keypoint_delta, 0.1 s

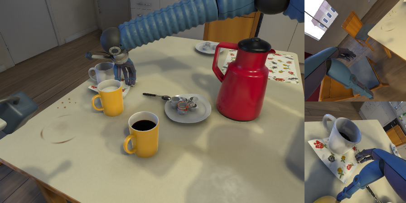R -132 456 725, -3 99 -15, 19 15 97, 116, tips 15 -28 138, 23 115 141, 6 113 141, -11 111 138. L -221 246 85, 0 100 0, 90 0 -44, 116, tips 15 27 139, 23 -111 142, 6 -111 142, -10 -112 137. Camera 480, -1 59 81, 100 2 0

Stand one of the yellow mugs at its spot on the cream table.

R500505499500496495500502495t501496497i501507498m500508500r500501500 L500500500499500501499500501
